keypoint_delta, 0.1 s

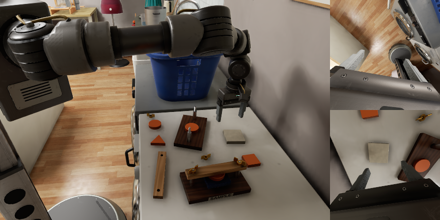R 251 502 709, 0 100 0, -96 0 -27, 87. L -486 183 1270, 0 100 0, 67 0 -74, 110. Base. Camera 1450, 0 55 83, 100 1 0

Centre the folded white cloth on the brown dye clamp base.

R519527487504500482497500519 L500500501 B500500500
